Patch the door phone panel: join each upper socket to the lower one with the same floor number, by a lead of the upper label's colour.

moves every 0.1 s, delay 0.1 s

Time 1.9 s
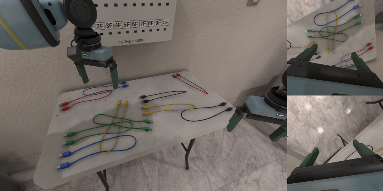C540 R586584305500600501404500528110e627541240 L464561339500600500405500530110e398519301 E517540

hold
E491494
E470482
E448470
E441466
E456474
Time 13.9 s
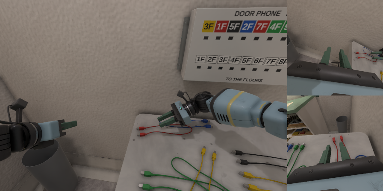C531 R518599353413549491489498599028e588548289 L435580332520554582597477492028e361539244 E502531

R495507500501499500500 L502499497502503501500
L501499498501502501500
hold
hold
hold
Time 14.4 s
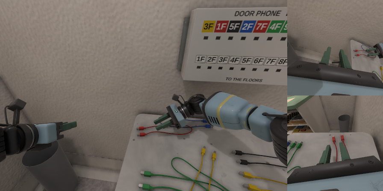C531 R515603353414550489485497599028e584551290 L436580331524552582597479486028e360540243 E502531

R489502497499501500500
R477506494
R468513492498501499500
R467520492498501499500
R475521494e485510502
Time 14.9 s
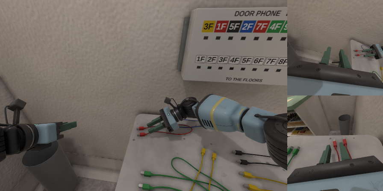C531 R505607351414550489487499599028e581552290 L436580331524552582597479486028e360540243 E502531

R487518497499501500500e489507501
R495512499e494506500
R498508499
hold
hold
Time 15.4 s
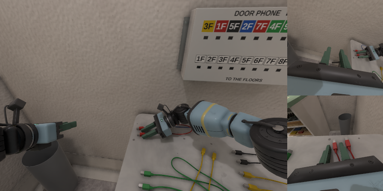C531 R500613350414550489488500599028e576556291 L436579331524552582597479486028e360540243 E502531

hold
R499503500500500499472
R499502500
hold
hold
hold
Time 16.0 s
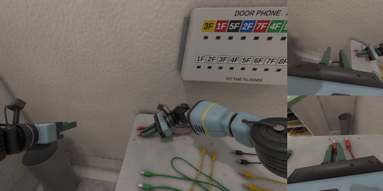C531 R500613350414550489488500599012e576556291 L436580331524552582597479486028e360540243 E502531

hold
R499494498 L500501503500496500500
R497486495499501500500 L501502506499492501500
R496479490499503500500 L502503508498488502500
R495477483498504500500 L502503510497486503500
R493480478498505501500 L502503510497485503500e520487533
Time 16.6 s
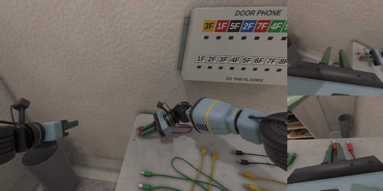C531 R498608347414550491490501599012e581550290 L436580333514554583598480497028e363538249 E502531

R491485475497506501500 L502504510497484502500e521485532
R490489473497507501500 L502504510497485502500
R490490472497507501500 L502503510497485502500
R490492471497507501500 L502503510497485502500
R490494472497506501500 L502503510496485502500
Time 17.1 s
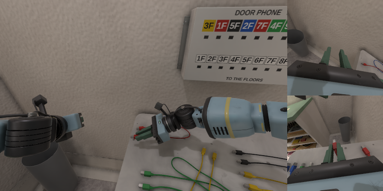C531 R493600333413549499502506600012e592539287 L437582339488559580596485525028e374532266 E502531

R492496476497505501500 L502503509497487502500
R494497482498504501500 L502502506498490501500
R496499490499503500500 L500502503
hold
hold
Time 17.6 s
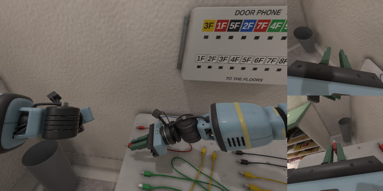C531 R490597322412548505511510599012e597536285 L438583343470562573589489545028e384530275 E502531

R500500500
hold
B499497499
B498493498
B497488497
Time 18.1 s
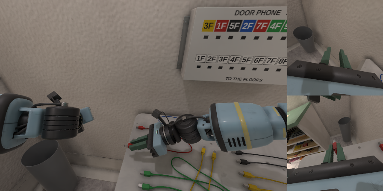C531 R490597322412548505511510599012e597536285 L438584343471562573589489545028e384530275 E502531

L502499500 B496483495
B494479494
B493475493
B493471493
B492469492
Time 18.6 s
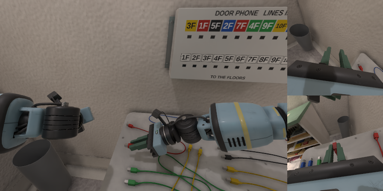C531 R490597322412548505511510599012e595536285 L438583343471562573589489545028e383530276 E502531

B491467491
B490465490
B490463490
B490463490
B491464490
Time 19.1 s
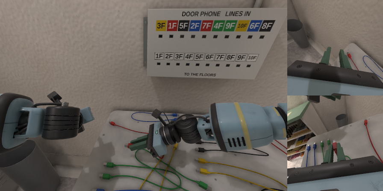C531 R489597322412548505511510599012e594536286 L438583343471562573589489545028e382530276 E502531

B491465490
B491467491
B491469491
B492472492
B493475493
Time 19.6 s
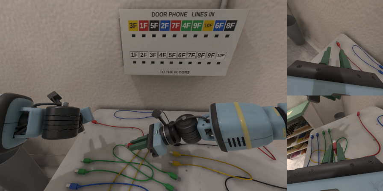C531 R489597322412548505511510599012e595536286 L438583343471562573589489545028e382530276 E502531

B495479495
B496483496
B497488497
B498493498
hold
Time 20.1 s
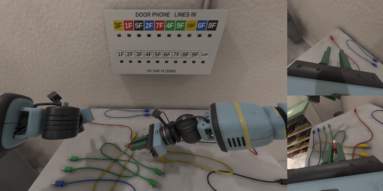C531 R489597322412548505511510599012e596536285 L438583343471562573589489545028e384530276 E502531

hold
R502499501501502500500 L501502506500496500500
R504498502503504500500 L502504512500491500500
R507497503504507500500 L504506517499488501500
R508497503504509500500 L503508521499486502500
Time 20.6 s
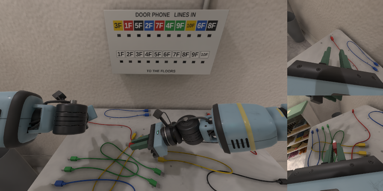C531 R490597322413548509514508599012e598536284 L439584345466562571586489550028e388530278 E502531

R508497503505509500500 L502509522499484502500
R507497503505509500500 L501510521499484502500
R506498503505509500500 L499511521498485503500
R505499503505509499500 L498511520498485504500
R504500503503510499500 L498510517499485505500
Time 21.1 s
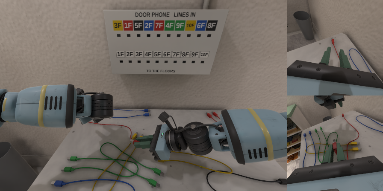C531 R494595324416546528531499595012e604536281 L439589357445561557568494573028e405534289 E502531

R505500504501510499500 L499509513500485505500
R507500504499510499500 L499507511501485505500
R508500504497510499500 L500506509501486505500
R507500504496508499500 L500504506502488505500
R505500503497505500500 L500503503502491504500
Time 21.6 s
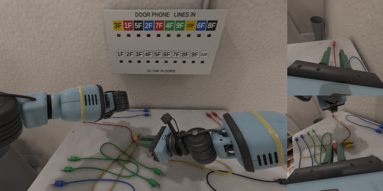C531 R498595326423547543548498588012e604533281 L439594364426555538545500589028e423541295 E502531

R504500502497504500500 L500502502501494503500
R503500501 L501501502501496502500
L501500501
hold
hold
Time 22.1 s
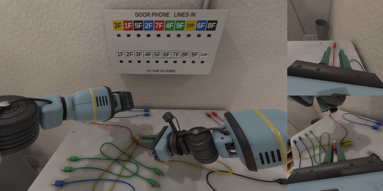C531 R499595327426549546553501585012e604531280 L439595366419551530535500594028e431545297 E502531

hold
L491505503e496498499
L482511507500501500500
L475517511500502500500
L472522512500503500500
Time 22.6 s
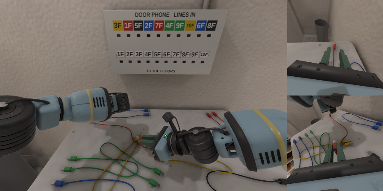C531 R499595327426549546553501585012e604531280 L434598368420551531536500593028e429545297 E502531

L472526511500503500500
L475527510500503500500
L483524507
L491518504500501501500
L497512502
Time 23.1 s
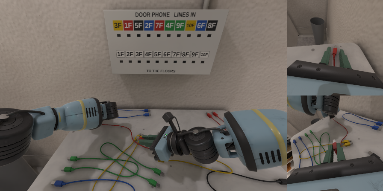C531 R499595327426549546553501585012e604531280 L421611373421551534540500592028e424552296 E502531

L499507501
L499503500
hold
hold
hold
L499502501
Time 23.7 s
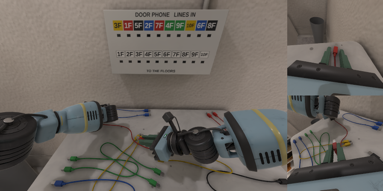C531 R499595327426549546553501585012e604531280 L421614373421550535540500592028e425555296 E502531

L498504501
hold
hold
L498503500500500499472
L498502500
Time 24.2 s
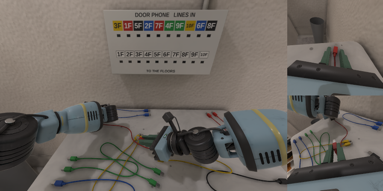C531 R499595327426549546553501585012e604531280 L421614374420550535540500592028e425556296 E502531

hold
hold
hold
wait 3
R503495502497503503500 L503490500501502498500
R505489504495505506500 L508477499503504497500e486478499
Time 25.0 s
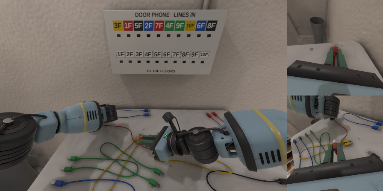C531 R499595327426549546553501585012e604531280 L420614373421550534540500592012e424555296 E502531

R508484505494506509500 L516468497507507494500
R510481506492508511500 L523467494509509491500
R511479507491509512500 L525470493510510489500
R511479508492508512500 L526475493509510489500
R512479509493508513500 L526478494509510489500
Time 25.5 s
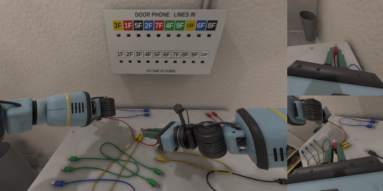C531 R504586330424543550562522575012e611532276 L430599371434555551551483584012e413542293 E502531

R513479510493509513500 L528478494509510488500
R514478510492509512500 L528477494509510488500e486487493
R514478511492508512500 L528475494509509488500
R515478512493508512500 L529473495508509488500
R516478513493509512500 L531471496508509487500
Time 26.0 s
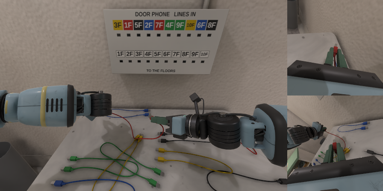C531 R511574335424533556565547560012e619536270 L445586367458556571558457569012e404535289 E502531

R517478514493509512500 L531469496509509487500
R518477515493510512500 L532466496509509487500
R519477514493510512500 L534463497509509487500e499488497
R519478513493509512500 L535461497509508487500e501488498
R519479511494509513500 L536459497509508487500
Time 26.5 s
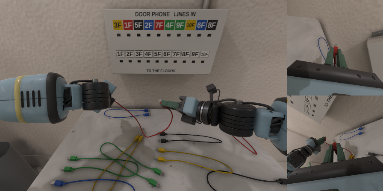C531 R519563342428525564561566543012e624537266 L460570365482552584556435552012e401531286 E502531

R519480509494509513500 L535459497508508487500
R519481506493508513500 L533457496508508487500
R519481503493508513500 L532457494509509487500
R519482501494508513500 L530460492509509487500e502493499
R518483500495507514500 L528461490508509487500e502493499
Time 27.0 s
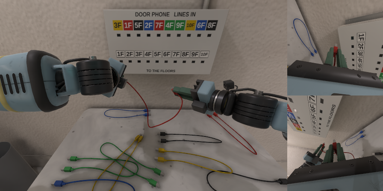C531 R531551347435516574546586522012e629540260 L481545362509537592542414531012e402527287 E502531

R518484498495507514500 L525462487507509487500e498496498
R518484497495507514500 L523463485507510486500e497498498
R517484496495507514500 L520464483507510486500
R517484498495508514500 L518465482507510487500
R515486501496508514500 L518468484507510487500
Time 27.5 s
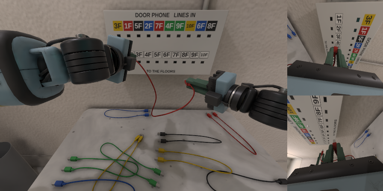C531 R540543346441508580526596509012e634545254 L494527356531521593524404514012e402525286 E502531

R513486506497507514500 L519468489506510487500
R505488518497506512500 L522473504505509489500
R497491531498505509500 L524479520504507491500
R489496541 L523489535502504495500e525502511
R485500544 L521497543e528498510
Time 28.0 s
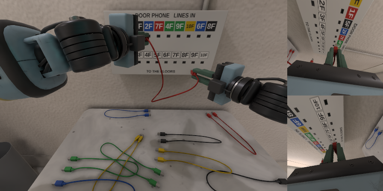C531 R545535353451500587501600500012e631549258 L506509354550501586501400501012e405528288 E502531

R485500537 L517500539
R488499529500500500500 L513500531500500500500
R491500520 L509500521
R495500512 L505500513
R498500505 L502500506
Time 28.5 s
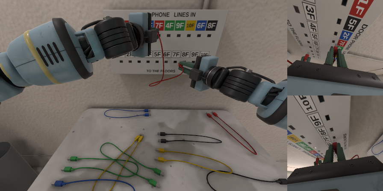C531 R539535371452500588500600500012e620549271 L515508371552500586500400500012e419527292 E502531

hold
hold
hold
R500500500 L500500500
hold
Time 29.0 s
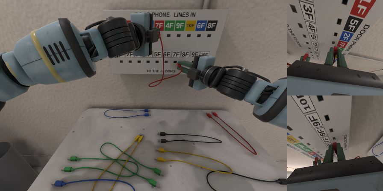C531 R538535373452500588500600500012e619549271 L516508374552500586500400500012e420527293 E502531

R498499501 L502503500
R495499503501500500500 L505507501500501501500
R494500505 L506507503500502501500
R497500508 L503504506
R500500508 L501501508
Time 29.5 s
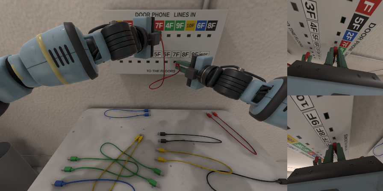C531 R536535374452499588500600501012e617549273 L518510374553501585501400500012e421528293 E502531

R501500507 L500500507
R500500506 L500500505
R499499505 L500500505
R500500505 L500501504
L500500503
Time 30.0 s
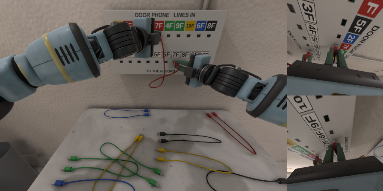C531 R536535377452500588500600500012e615549275 L518510378553501585501400500012e423528294 E502531

hold
hold
R500500501
R500500498
R499500498
R498500499
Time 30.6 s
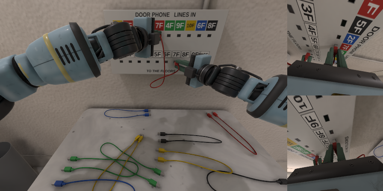C531 R536534377452499588500600501012e616549274 L518510378553501585501400500012e423528294 E502531

R498500501
R499500503
R500500505
R501500505
hold
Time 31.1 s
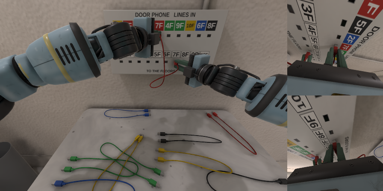C531 R536535378452499588500600501012e615549275 L518510378553501585501400500012e423528294 E502531

R500500502
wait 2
R500500503 L500500508
R500500505 L501500514
R500500506 L501500514
R500500507 L500501513
